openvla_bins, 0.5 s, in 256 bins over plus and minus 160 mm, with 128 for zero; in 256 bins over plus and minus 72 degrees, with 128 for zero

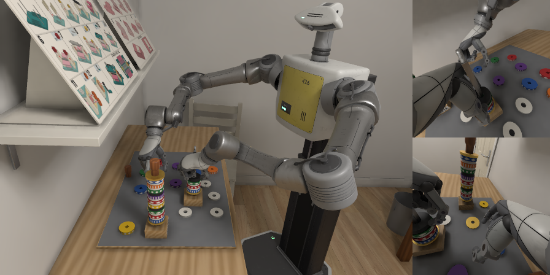R -181 141 1080, 28 92 29, -50 39 -77, 41, tips 13 11 130, 16 91 131, 7 47 80, -11 44 71. L -46 147 1049, 2 71 70, 99 9 -12, 28, tips 15 -20 122, 17 -78 124, 7 -48 68, -11 -46 60. Base. Camera 1569, 5 -90 -44

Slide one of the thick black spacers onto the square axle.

98 170 72 128 138 134 102 128 128 128 128 128 128 128 128 128 128 128 128 128 128 110 128 128 128 85 127 134 132 127 121 130 128 128 129 128 128 129 128 128 128
